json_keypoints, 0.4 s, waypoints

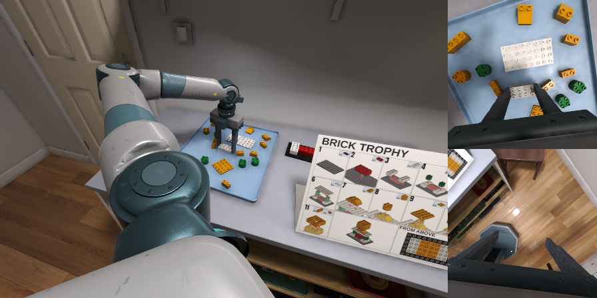R 441 -279 246, 0 0 -100, 0 -100 0, 128. L 346 690 24, 0 0 -100, 60 -80 0, 62. Base. Head 68 41. Camera 85 79 591, 28 70 -66, 93 -38 0
{"right": {"points": [441.0, -278.9, 366.3, 440.8, -205.0, 246.3, 440.8, -353.0, 246.4]}, "left": {"points": [345.7, 690.5, 143.8, 370.1, 657.0, 23.9, 321.1, 723.2, 23.8]}, "base": [0.0, 0.0, 0.000], "head": [1.182, 0.717]}

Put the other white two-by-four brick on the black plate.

{"right": {"points": [441.1, -279.1, 366.4, 441.0, -205.1, 246.4, 441.0, -353.1, 246.4]}, "left": {"points": [364.1, 683.1, 183.8, 390.3, 657.5, 64.0, 338.0, 707.5, 63.7]}, "base": [-0.4, -0.4, 0.000]}
